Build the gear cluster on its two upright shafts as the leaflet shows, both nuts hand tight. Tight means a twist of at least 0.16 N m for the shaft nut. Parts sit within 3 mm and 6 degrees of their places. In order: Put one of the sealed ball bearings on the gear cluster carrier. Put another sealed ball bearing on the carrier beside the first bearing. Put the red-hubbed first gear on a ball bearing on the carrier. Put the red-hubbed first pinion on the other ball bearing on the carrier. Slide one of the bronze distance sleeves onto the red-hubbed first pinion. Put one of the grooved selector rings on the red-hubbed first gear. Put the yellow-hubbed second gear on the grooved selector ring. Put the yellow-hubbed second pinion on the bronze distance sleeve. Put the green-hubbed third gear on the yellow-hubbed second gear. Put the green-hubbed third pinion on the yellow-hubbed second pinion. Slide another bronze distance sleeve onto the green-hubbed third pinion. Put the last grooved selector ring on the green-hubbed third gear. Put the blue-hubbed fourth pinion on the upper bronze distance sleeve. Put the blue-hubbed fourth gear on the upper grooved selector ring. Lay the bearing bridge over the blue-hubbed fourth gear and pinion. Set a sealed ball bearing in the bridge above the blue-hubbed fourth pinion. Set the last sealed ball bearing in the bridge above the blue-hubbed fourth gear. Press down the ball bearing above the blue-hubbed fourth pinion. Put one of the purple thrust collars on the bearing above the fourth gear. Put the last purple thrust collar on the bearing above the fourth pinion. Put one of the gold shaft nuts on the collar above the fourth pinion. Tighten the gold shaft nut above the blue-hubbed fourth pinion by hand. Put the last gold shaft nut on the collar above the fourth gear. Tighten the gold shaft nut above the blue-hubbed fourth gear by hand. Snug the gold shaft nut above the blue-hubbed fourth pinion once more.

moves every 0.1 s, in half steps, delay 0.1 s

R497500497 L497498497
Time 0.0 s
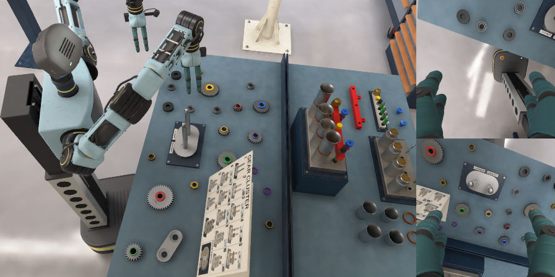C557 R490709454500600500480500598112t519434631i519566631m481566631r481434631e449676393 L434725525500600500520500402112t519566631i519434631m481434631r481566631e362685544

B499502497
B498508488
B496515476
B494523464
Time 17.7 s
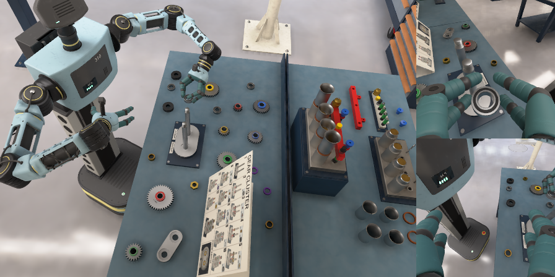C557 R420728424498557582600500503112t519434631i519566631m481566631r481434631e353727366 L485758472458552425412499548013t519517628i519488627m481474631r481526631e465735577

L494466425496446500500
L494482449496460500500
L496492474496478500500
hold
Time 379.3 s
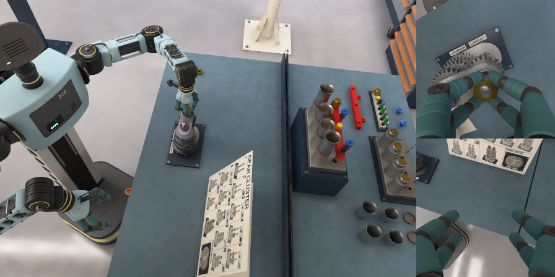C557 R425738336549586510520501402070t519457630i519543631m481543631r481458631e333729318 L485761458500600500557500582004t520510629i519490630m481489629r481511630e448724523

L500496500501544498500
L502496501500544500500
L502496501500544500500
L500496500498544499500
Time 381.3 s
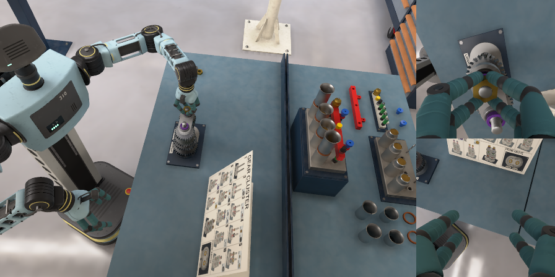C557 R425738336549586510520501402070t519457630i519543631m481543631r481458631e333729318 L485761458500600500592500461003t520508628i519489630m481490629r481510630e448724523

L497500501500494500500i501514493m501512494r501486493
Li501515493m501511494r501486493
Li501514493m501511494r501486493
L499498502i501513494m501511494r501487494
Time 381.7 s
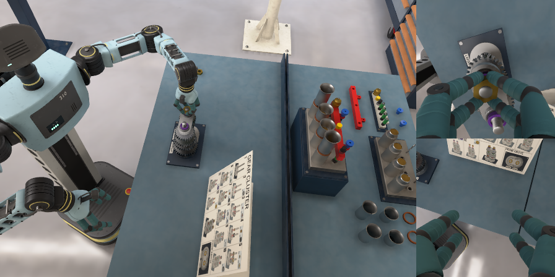C557 R425738336549586510520501402070t519457630i519543631m481543631r481458631e333729318 L485761458500600500592500461003t520509628i519490629m481490629r481510629e448724523

Li501513494m501511494r501487494
L499498502500504500500t498499500i502508497m502506497r502493497
L499498502500514500500i502508497m502507497r502492497
L499498502500524500500i502508497m502507497r502492497
L499498502498532499500t498496498i502512494m502509495r502489495
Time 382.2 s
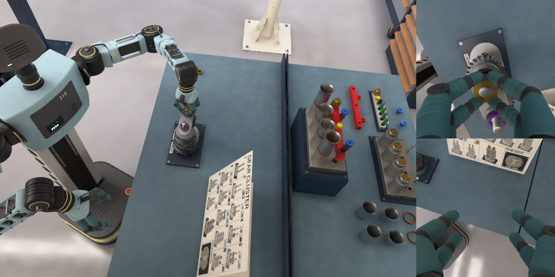C557 R425738336549586511520501402070t519457630i519543631m481543631r481458631e333729318 L485761458500600500591500458004t520509629i519489630m481490629r481510630e448724523

L499500502498530499500t498495498i502515493m502510495r502487494
L499500502500522500500t499494497m500511495r500485493
hold
L499498502
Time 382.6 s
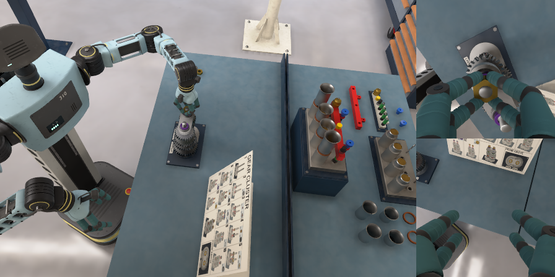C557 R425738336549586511520501402070t519457630i519543631m481543631r481458631e333729318 L485761458500600500583500444004t520509629i519489630m481491628r481510630e448724523

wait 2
Lt499496498i500514493m500509495r500486493
Lt499501500i500507497m500502499r500494497
Lt499509502i500496500m500492501r500505500
Lt499513502i500490501m500487502r500511501
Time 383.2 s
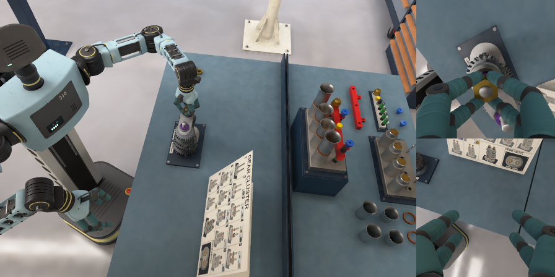C557 R425738336549586511520501402070t519457630i519543631m481543631r481458631e333729318 L485761458500600500582500443005t520509629i519488630m481491628r481511630e448724523

Lt499513502i500489501m500486502r500512501
Lt499508501i500491501m500489502r500510501
R497498501 Lt499502501i500496501m500495502r500504501
Li500499500m500499500
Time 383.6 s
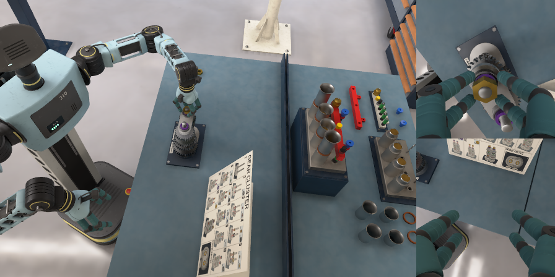C557 R425738336549586510520501402070t519457630i519543631m481543631r481458631e333729318 L485761458500600500582500443029t519523631i519478631m481477631r481522631e448724523

L497492501t500509500i500491500m500492500r500509500
L497474501t500510500i500490500m500491500r500510500
L498454499
L498432499
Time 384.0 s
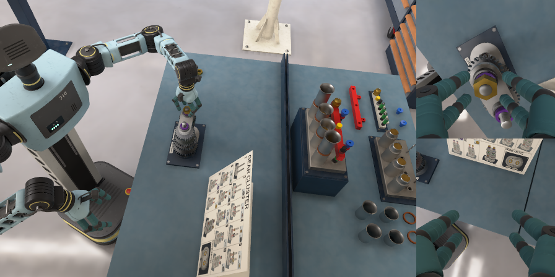C557 R425738336549586510520501402070t519457630i519543631m481543631r481458631e333729318 L485759458500600500582500443045t518531631i519470631m481470631r481530631e448723523

L497424501
L497428501t500501500
L497446501
L497468501500500500500
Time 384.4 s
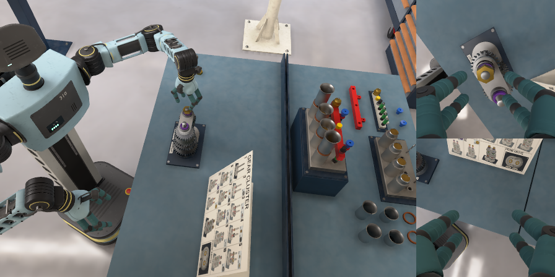C557 R425738336549586510520501402070t519457630i519543631m481543631r481458631e333729318 L485747458500600500582500443049t518533631i519467631m481468631r481532631e449720520

hold
L497496501
hold
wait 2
L511506509500492500500
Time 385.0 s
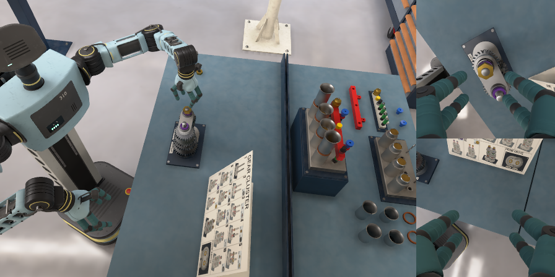C557 R425738336549586510520501402070t519457630i519543631m481543631r481458631e333729318 L485744458500600500582500443049t518533631i519467631m481468631r481532631e450719519

L526516520500480500500t500499500i500501500m500502500r500499500
L554532541500462500500t500495499i500507499m500507499r500493499
L575548562500446500500t500499500i500501500m500501500r500499500e491508516
L585558586501434498500t500494499i500508498m500508498r500492498
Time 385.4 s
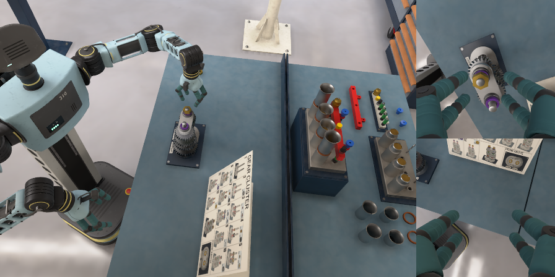C557 R425738336549586511520501402070t519457630i519543631m481543631r481458631e333729318 L492748462499600500589501455044t518530631i519470631m481471631r481530631e449720520

L584562603499430497500t500501500i500499500m500498500r500501500
L574562616501430498500t500501500
L563562624501430498500
L551560632502432496500
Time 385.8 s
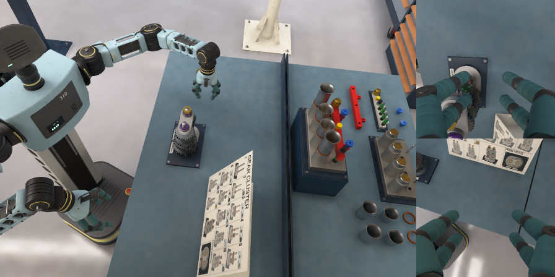C557 R425738336549586510520501402070t519457630i519543631m481543631r481458631e333729318 L506759480499600499600501496043t518530631i519471631m481471631r481529631e447722524

L542560637502434496500
L530558640502436496500
L521558640501436498500
L511556643501436498500
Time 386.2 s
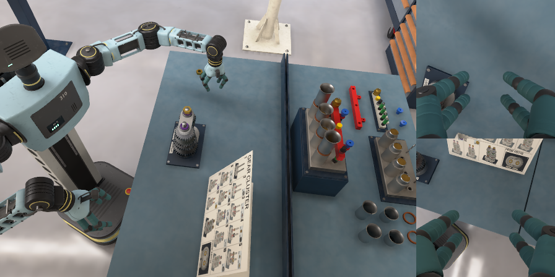C557 R425738336549586510520501402070t519457630i519543631m481543631r481458631e333729318 L514770504499600499594501535044t518531631i519470631m481470631r481530631e443725530

L502558643503436499500
L491558645503436499500
L480558644503436499500
L468556641501434498500
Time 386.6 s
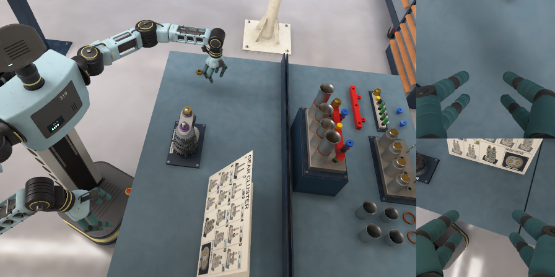C557 R425738336549586510520501402070t519457630i519543631m481543631r481458631e333729318 L515780529499600499573501568044t518531631i519470631m481470631r481530631e439727535

L459556637501434498500
L448554628501436498500
L442552616503440499500
L450540589503452499500
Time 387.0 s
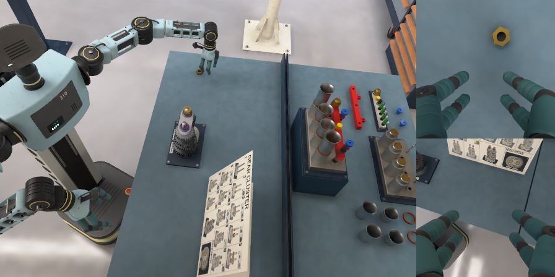C557 R425738336549586510520501402070t519457630i519543631m481543631r481458631e333729318 L508791553500600499540501591044t518531631i519470631m481470631r481530631e433727540

L462526562502466501500
L477512532500480500500
hold
hold
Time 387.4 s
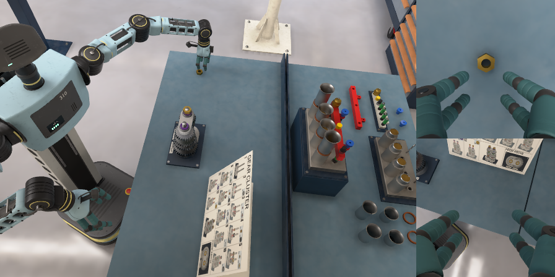C557 R425738336549586510520500402070t519457630i519543631m481543631r481458631e334729318 L502796564500600500521500598044t518531631i519470631m481470631r481530631e429727544

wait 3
L496496498
L495496496
hold
hold
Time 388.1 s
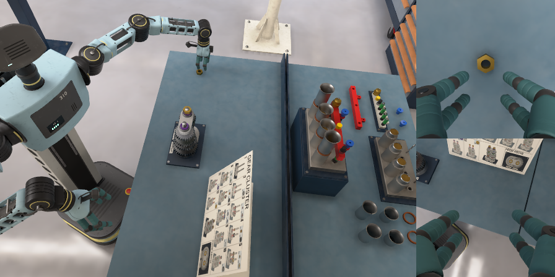C557 R425738336549586510520500402070t519457630i519543631m481543631r481458631e334729318 L502796564500600500521500598044t518531631i519470631m481470631r481530631e429727544

hold
L497508501
L497520501502500501500
L496540500
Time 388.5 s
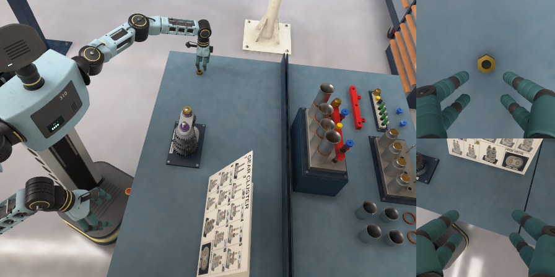C557 R425738336549586510520500402070t519457630i519543631m481543631r481458631e334729318 L502797563500600500521500598044t518531631i519470631m481470631r481530631e429727544

L496556500
L496560500
L498552499501502498500t500494500i500505500m500506500r500495500
L498534499t500488500i500512500m500512500r500489500
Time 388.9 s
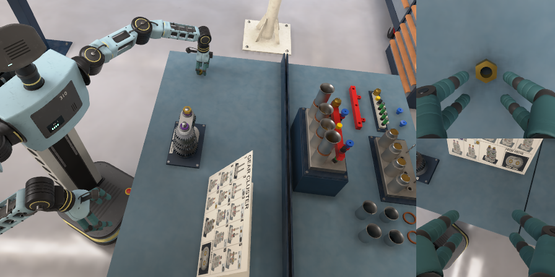C557 R425738336549586510520500402070t519457630i519543631m481543631r481458631e334729318 L501806564499600500521500598044t518530631i519470631m481470631r481530631e431729542

L498520499t500488500m500512500r500489500
Lt500489500i500511500m500512500r500489500
Lt500499499i500504499m500502499r500498499
Lt500495497i500512496m500507497r500493497
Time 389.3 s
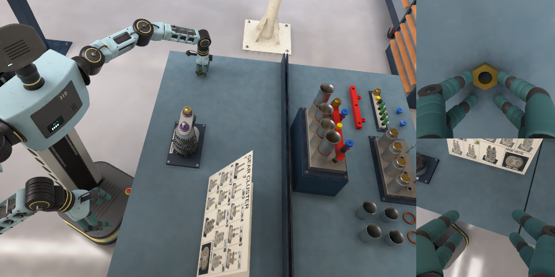C557 R425738336549586510520500402070t519457630i519543631m481543631r481458631e334729318 L502810564500600501521499598028t518521632i519477632m481483631r481518631e432731541

Lt500489495i500519492m500512494r500488494
Lm500513494r500487495
Lt500486496i500520493m500511496r500489496
Lm500506498r500494498
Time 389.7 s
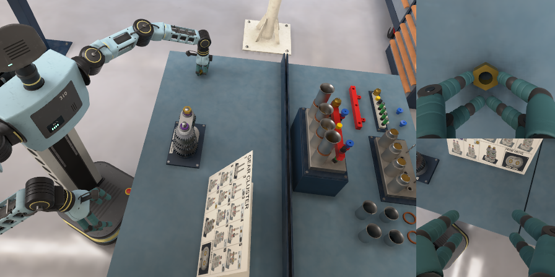C557 R425738336549586510520501402070t519457630i519543631m481543631r481458631e334729318 L502810563500600501521499598027t518521630i519479631m481493626r481507626e432731541

Lm500504499r500496499
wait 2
L498488499500498500500
L502474495500496500500
L513448481500484500500
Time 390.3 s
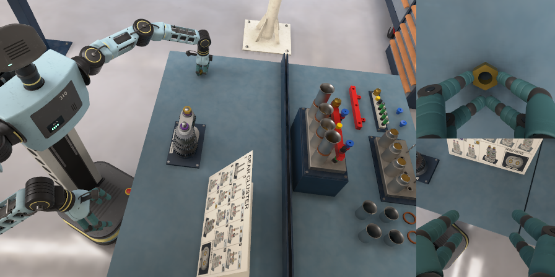C557 R425738336549586510520500402070t519457630i519543631m481543631r481458631e334729318 L502810563500600501521500598026t518521630i519478631m481494626r481507626e432731541

L525426463500472500500
L539412441500456500500i500522492
L548406421500444500500
L547406403500436500500
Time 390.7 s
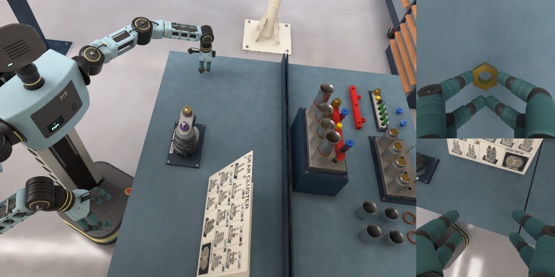C557 R425737336549586510520500402070t519457630i519543631m481543631r481458631e334729318 L506799558500600501506499600026t518520630i519478631m481494626r481507626e432729541

L540408391500434500500
L528412383500434500500
L518416379498436499500
L508422372498438499500
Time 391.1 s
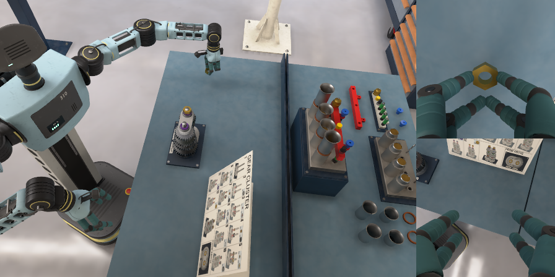C557 R426738336549586510520500402070t519457630i519543631m481543631r481458631e334729318 L513783540500600501468499595026t518520630i519478631m481494626r481507626e437727537

L501426369498440499500
L492430365500440500500
L486434365499440502500
L476440361499440502500e527490468
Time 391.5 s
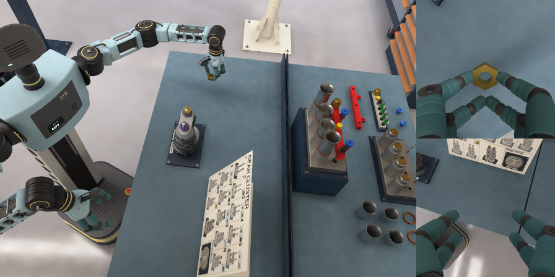C557 R425738336549586510520500402070t519457630i519543631m481543631r481458631e334729318 L515770518500600501435500576026t518520630i519478631m481494626r481507626e440726534

L470444360497440501500e529490465
L462448359497440501500e528492462
L454454357497438501500e528496458
L445460358497436501500e529494454
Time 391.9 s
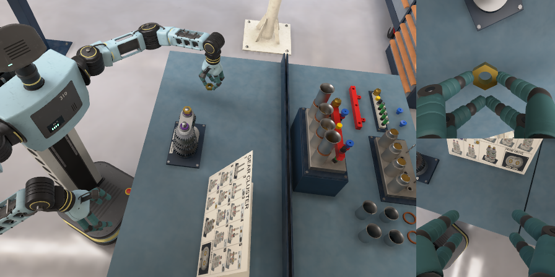C557 R425738336549586510520500402070t519457630i519543631m481543631r481458631e333729318 L510760493500600501412500547026t518520630i519478631m481494626r481507626e445725528

L436466358499436502500e528494451
L426474360499434502500
L416482362499432502500
Re500500500 L407492369497430501500e520490454
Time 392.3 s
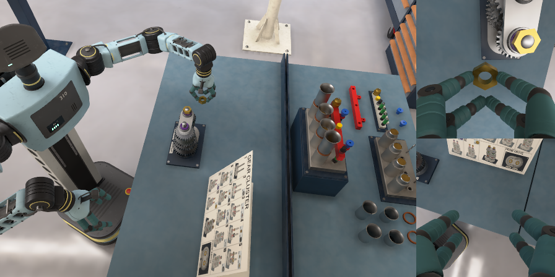C557 R425738336549586510520500402070t519457630i519543631m481543631r481458631e333729318 L500754468500600501400500510026t518520630i519478631m481494626r481507626e449724520

L406500382497432501500e519490456
Re504502500 L419504412497446501500e515492465
L440504438497462501500
L464504467499478502500
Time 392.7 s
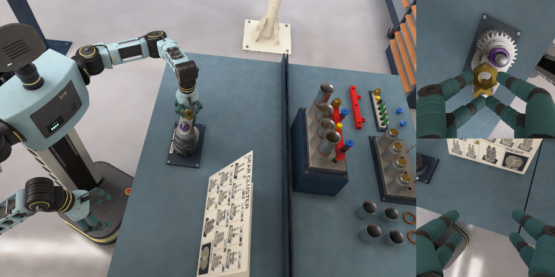C557 R425738336549586511520501402070t519457630i519543631m481543631r481458631e333728318 L485753448501600501405501470026t518520630i519478631m481494626r481507626e453722513

hold
hold
L497500501497500501500
hold
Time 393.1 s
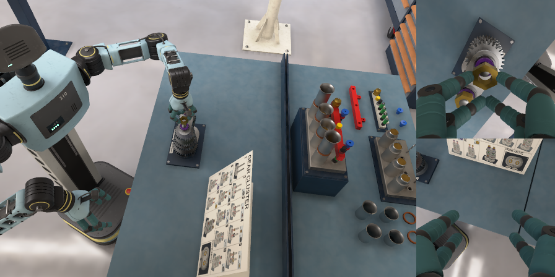C557 R425738336549586511520501402070t519457630i519543631m481543631r481458631e333729318 L481753443500600501408500461026t518520630i519478631m481494626r481507626e453723511

hold
L497504501
L499512502
L499522502500502500500
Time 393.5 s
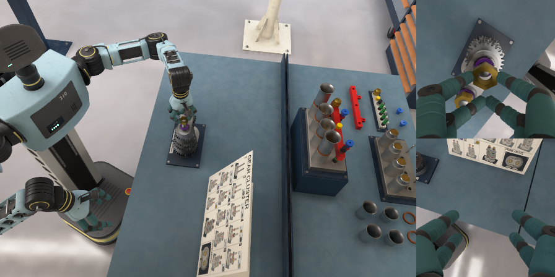C557 R425738336549586510520501402070t519457630i519543631m481543631r481458631e333729318 L481754443500600500408500461026t518520630i519478631m481494626r481507626e453723511

L498528504
L498524504
L499518502
hold
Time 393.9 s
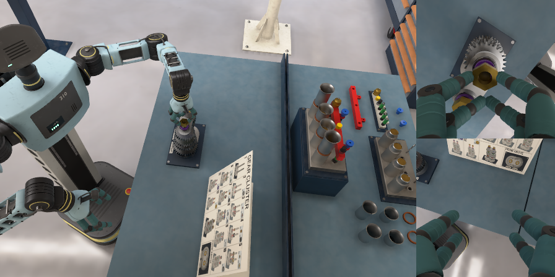C557 R425738336549586511520501402070t519457630i519543631m481543631r481458631e333729318 L481758444500600500408500462026t518520630i519478631m481494626r481507626e453724512

hold
L496500498
hold
hold
L504502500502546501500
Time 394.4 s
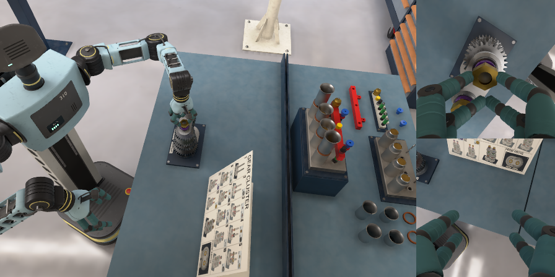C557 R425738336549586510520501402070t519457630i519543631m481543631r481458631e334729318 L481759444500600500408500461026t518520630i519478631m481494626r481507626e453725512

L512502499503594499500
L517502497503626499500
L518502495500636500500e506498487
L517502490500638500500e506496487
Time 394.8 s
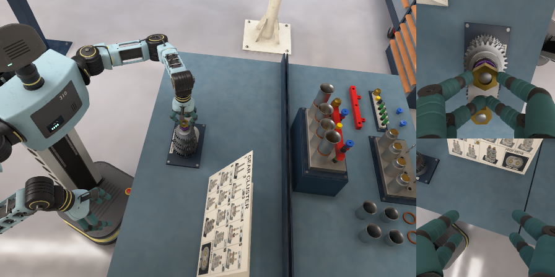C557 R425737337549586510520500402070t519457630i519543631m481543631r481458631e334729318 L483759444500600501401500514026t518520630i519478631m481494626r481507626e453725511

L517502486500638500500e507496484
L514502482501638498500e506498481
L511502481501638498500e505500478
L505502478501638498500e505500478
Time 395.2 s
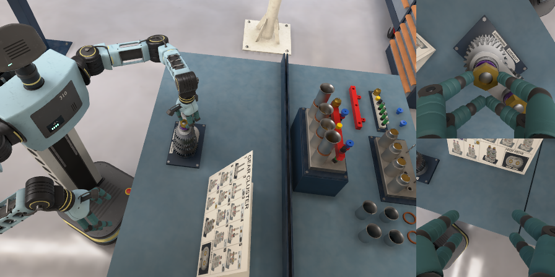C557 R425737336549586510520500402070t519457630i519543631m481543631r481458631e334729318 L487759442500600500444500583026t518521631i519479631m481494626r481507626e454724509

L502502477500638500500e505498478
L498502475500638500500e507500479
L493502475500638500500e503500479
L490502478499638497500e505502485
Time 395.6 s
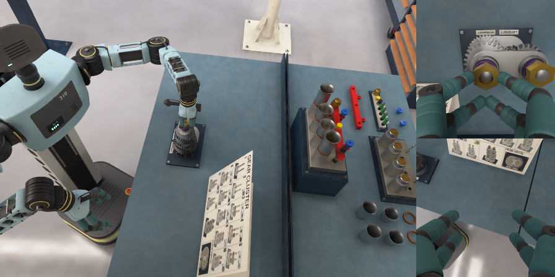C557 R425737336549586510520500402070t519457630i519543631m481543631r481458631e334729318 L487759438500600500525500597026t518522631i519479631m481494626r481507626e455724505

L487502481499636497500e501500487
L483502484498636499500e503502493
L480502485500638500500e501502494
L478502490500638500500e499498497
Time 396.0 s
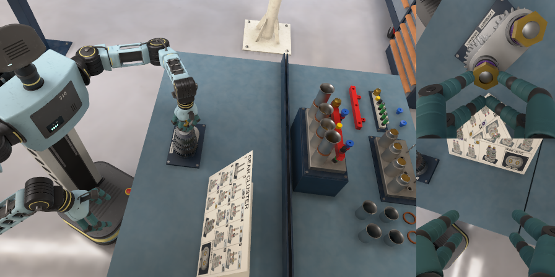C557 R425737336549586510520501402070t519457630i519543631m481543631r481458631e334729318 L485759435500600499589500546026t519521631i519479631m481494626r481507626e455724504

L478502495500638500500
L478502499498638499500
L479502502498638499500
L480502506500638500500
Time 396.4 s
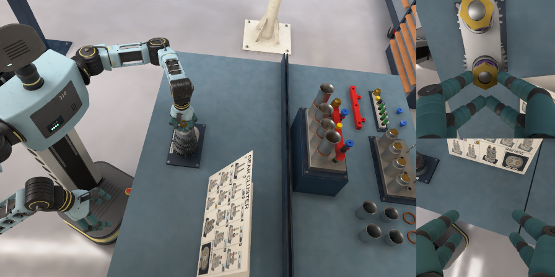C557 R425737336549586510520501402070t519457630i519543631m481543631r481458631e334729318 L481759435500600500594500465026t519520631i519478631m481494626r481507626e455724504

L483502510500630500500t500491498i500517495m500503499r500497499
L488502508500592500500t500497499i500506498m500501499r500499499
Lt500502500i500499500m500499500r500501500
Lt500504500i500498500m500497500r500503500
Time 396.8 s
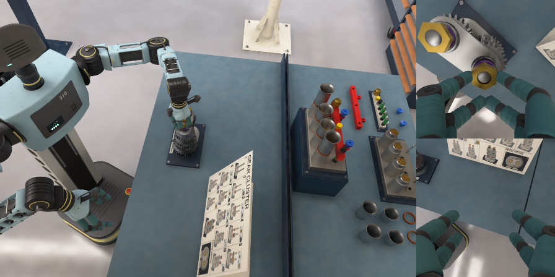C557 R425738336549586510520501402070t519457630i519543631m481543631r481458631e334729318 L479759437500600500551500414028t519520631i519476631m481493626r481507627e455725506

Lt500506500i500497499m500495500r500505500
L498500499t500507501i500494500m500484503r500516503
Li500494500m500483504r500517504
Lt500503500i500496500m500485503r500514503
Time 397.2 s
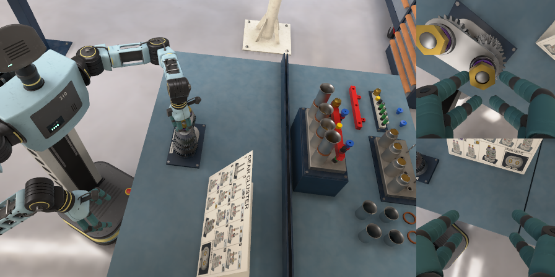C557 R425738336549586510520501402070t519457630i519543631m481543631r481458631e333729318 L479760436500600500548500412040t519527631i519471631m481484628r481516628e455725506

Li500501500m500491502r500509502
Lm500495501
L498500504500494500500m500497501
L506500507500456500500e501494503
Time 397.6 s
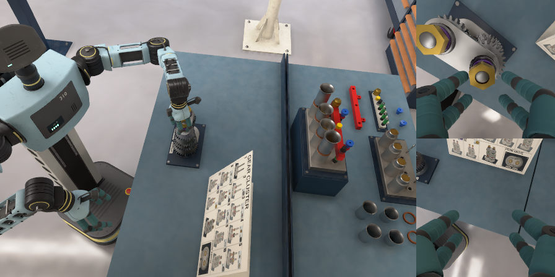C557 R425738336549586510520501402070t519457630i519543631m481543631r481458631e333729318 L479760436500600500548500412043t519529631i519470631m481473631r481528631e455725506

L512500512500412500500r500501500e498494504
L518502514500380500500e501496503
L520502515500368500500e498500504
L513500510500366500500e499500502
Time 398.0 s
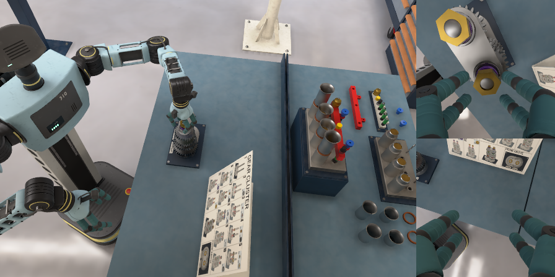C557 R425738336549586510520501402070t519457630i519543631m481543631r481458631e333729318 L481760438500600500586500449042t519529631i519470631m481472631r481529631e454724507

L506500507500366500500
L499500502500366500500
L497500501500366500500t500496500i500505500m500505500r500495500
L497498501500368500500e503500499
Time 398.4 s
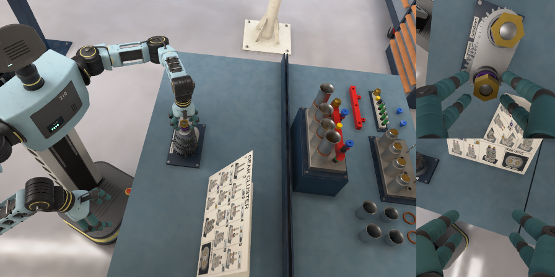C557 R425738336549586511520501402070t519457630i519543631m481543631r481458631e333729318 L483760439500600499596500528042t519529631i519470631m481472631r481529631e454725508

L497498501500368500500t500496500i500505500
L499498502500366500500t500497500i500505499m500505499r500495499
L499500502500366500500t499500500i500501500m500501500r500499500
L499500502500366500500t500496499i500508498m500508498r500493498e503498499
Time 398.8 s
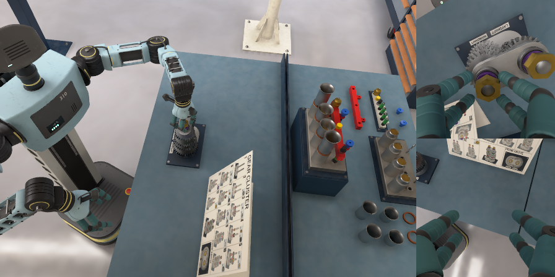C557 R425738336549586511520501402070t519457630i519543631m481543631r481458631e333729318 L483760439501600500545500589031t519524631i519476631m481477631r481523631e454725508

L497500501500366500500t500500501i500500501m500499500r500501500
L497498501500366500500i500499500
L497498501500366500500t500501501r500503501
L499498502500366500500e503500499
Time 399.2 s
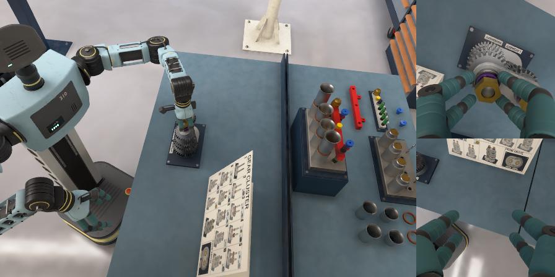C557 R425738336549586510520501402070t519457630i519543631m481543631r481458631e333729318 L483760439500600501465500594030t519524632i519478631m481478631r481522630e454725507

L499500502500366500500
L497500501500366500500
L497498501498366499500e503498499
L497498501498366499500
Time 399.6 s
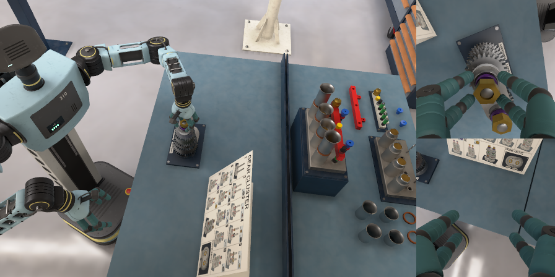C557 R425738336549586510520501402070t519457630i519543631m481543631r481458631e333729318 L483760439500600501407499537031t519523632i519477631m481477631r481524631e455725507

L498498504500368500500
L498500504500368500500
L499500502500366500500e503498497
L497500501500366500500
